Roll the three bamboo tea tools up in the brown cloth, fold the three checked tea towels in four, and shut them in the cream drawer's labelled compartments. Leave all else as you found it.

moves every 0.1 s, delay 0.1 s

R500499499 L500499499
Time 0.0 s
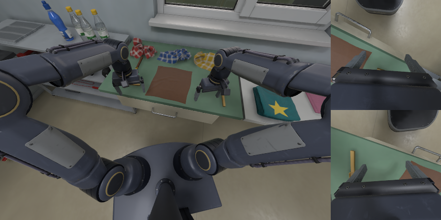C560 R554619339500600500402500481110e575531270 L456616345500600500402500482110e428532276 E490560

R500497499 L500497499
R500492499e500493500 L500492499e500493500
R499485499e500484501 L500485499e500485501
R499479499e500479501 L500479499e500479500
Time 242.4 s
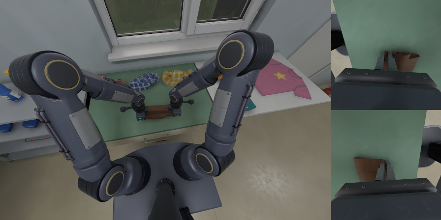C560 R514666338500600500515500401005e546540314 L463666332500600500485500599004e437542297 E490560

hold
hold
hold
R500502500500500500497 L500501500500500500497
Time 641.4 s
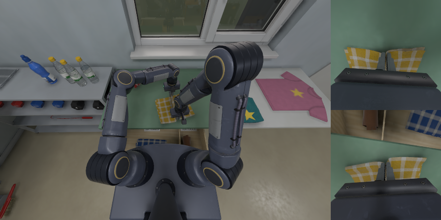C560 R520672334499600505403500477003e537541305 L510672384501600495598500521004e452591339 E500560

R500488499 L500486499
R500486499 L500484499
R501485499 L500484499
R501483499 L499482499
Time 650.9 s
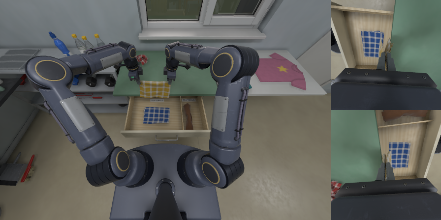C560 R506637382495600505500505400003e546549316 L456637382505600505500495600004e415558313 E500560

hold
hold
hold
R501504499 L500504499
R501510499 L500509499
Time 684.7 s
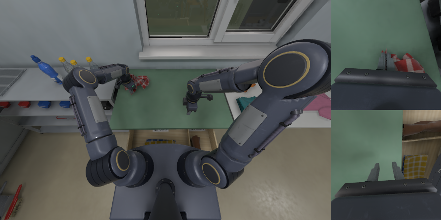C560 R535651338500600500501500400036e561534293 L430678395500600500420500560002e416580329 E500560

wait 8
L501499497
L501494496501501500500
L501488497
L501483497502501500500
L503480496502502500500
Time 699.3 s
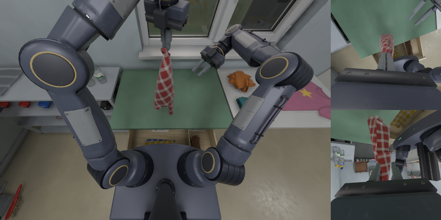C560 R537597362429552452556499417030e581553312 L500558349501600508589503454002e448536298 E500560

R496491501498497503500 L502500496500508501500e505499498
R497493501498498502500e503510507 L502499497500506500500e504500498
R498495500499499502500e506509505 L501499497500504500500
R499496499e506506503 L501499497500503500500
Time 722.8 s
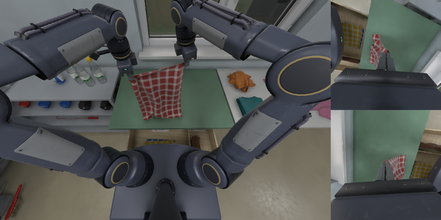C560 R524588367518596523526518405002e561533291 L459594349497599512474487596002e427530272 E500560

R494522522504500501500 L494522522504500501500
R494522521504501501500 L494522521
R494522521503501501500 L494522521503500501500
R494521522503500501500 L494521522504500501500
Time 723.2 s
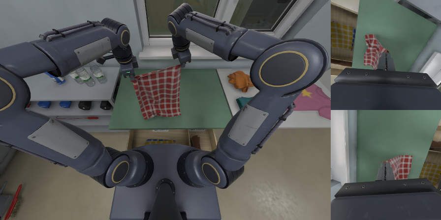C560 R522598377517595527526523406002e558536298 L456604359495599516474483595002e429531279 E500560

R494523523504500501500 L494523522504500501500
R494524523504500501500 L494523523504499501500
R494525525504500501500 L493525525504499501500e509507522
R493526526504500501500 L493526526503500500500
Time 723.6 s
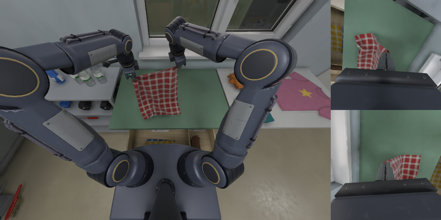C560 R519608387516594531525527407002e554541306 L454614369494598521474478594002e431533287 E500560

R493526525504500501500 L494526526504500501500
R493525524503500501500 L493525525504500501500
R494523522503500501500 L494523522504500501500
R495522521503500501500 L494521520
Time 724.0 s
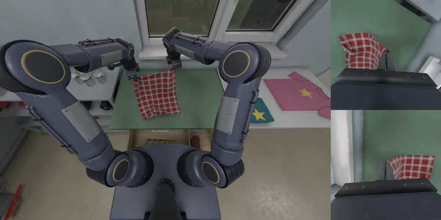C560 R516619398515592536525531408002e550547314 L451626380493596526474473593002e434537297 E500560

R496517517503500501500 L496517516502500500500
R497513513 L497513513503500500500
R498508508502500500500 L498508508
R499504504 L499504504
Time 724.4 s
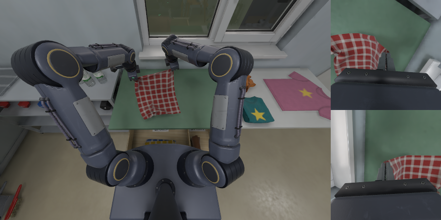C560 R513628406514591539524535409002e546553320 L448634388492595529475470592002e435542304 E500560

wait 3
L500499499
hold
R501499499
hold
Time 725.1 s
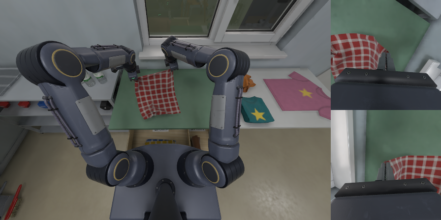C560 R513629408514591540524535410002e545554321 L448636390492595530474469592002e435542305 E500560

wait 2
R502493493 L501493494
R503487488499500500500 L503487489499500500500
R504481483498500500500 L504481483498500500500
R505478480497500499500 L505478481497501500500
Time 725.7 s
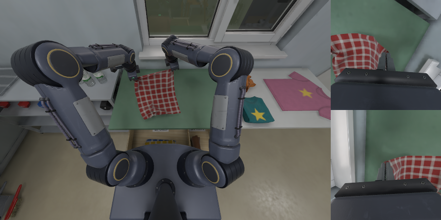C560 R514626405514591539524535410002e547552319 L448633388492595529474470592002e434541303 E500560

R505474477 L506474478497501499500
R505472475497501499500 L506472475497500499500
R506470472497501499500 L506470473497500499500
R507470472497501499500 L506470473497500499500
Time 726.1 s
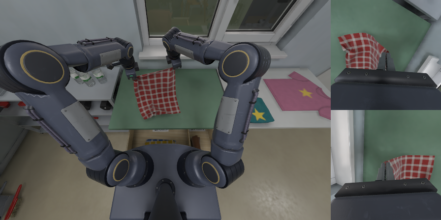C560 R516616396516592536525531408002e550545312 L451622379493597525475474593002e433536294 E500560

R508470472497501500500 L506471473497500500500
R507470471497501500500 L507471473497501500500
R506472473497500499500 L507472475
R506474474 L506474476498501499500
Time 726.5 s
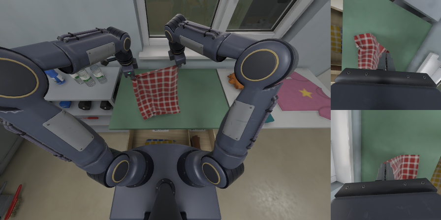C560 R519603384517593532524527407002e555539302 L453610367494598521475478594002e430532284 E500560

R506474474498501500500 L505474476
R507474474498502500500 L506473476498501500500
R507473474 L506472476498501500500
R507472474499501500500 L506472476498501500500
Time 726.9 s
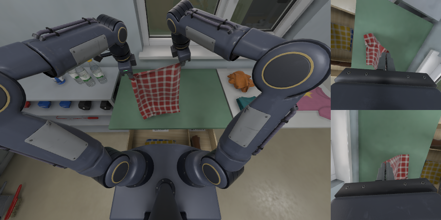C560 R522592373518594529523524406002e559534294 L456598357495598519477480595002e428530275 E500560

R507472473498501499500 L506473476
R507473473498502499500 L506474477499501500500
R506475473 L506475476498501499500
R506478472499501500500 L506477475498501499500
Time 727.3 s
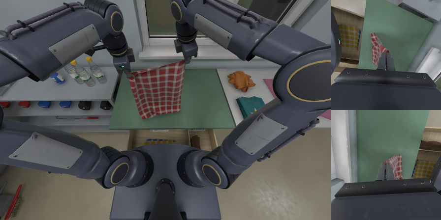C560 R525580362519595526522522405002e563531286 L458587348496598517478482596002e425530268 E500560

R506481472499502500500 L506481474499501500500
R506485472499502500500 L505485475499501500500
R505489471 L505489474500502500500
R505493470500501500500 L504493473
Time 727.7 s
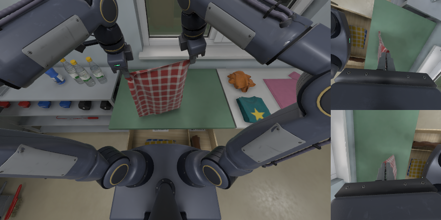C560 R527572350519595525520521404002e567530278 L461578337497599515479484597002e423530261 E500560

R505495467500502500500 L504495470500501500500
R505496465501502500500 L504496468500502500500
R505496462501502500500 L504497466501502500500
R504496461501502500500 L504497465501502500500
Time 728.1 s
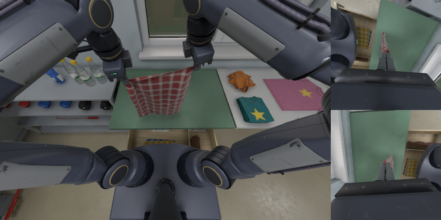C560 R529570337520595526518522404002e573529268 L463576325497599516482484597002e419532253 E500560

R504497462501502500500 L504497465502502501500
R504498463501502500500 L504497467
R503498468501501500500 L503498471501501500500
R503498473501501501500 L502499475501501500500
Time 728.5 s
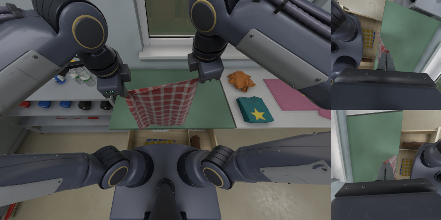C560 R531569321520594527515524404002e579531258 L464575310496598519484481597002e413535245 E500560

R502499479501501501500 L501499481
R501499486 L501499487
R501500492 L501500493500501500500
R500501496 L500501496
